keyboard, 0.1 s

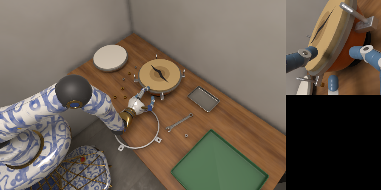R -32 771 519, 50 23 83, -12 97 -19, 55, tips 0 -35 147, 31 18 146, -31 18 146. Base. Camera 1642, -6 83 55, 100 7 0

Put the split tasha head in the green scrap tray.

> d3 r1 w7 x1
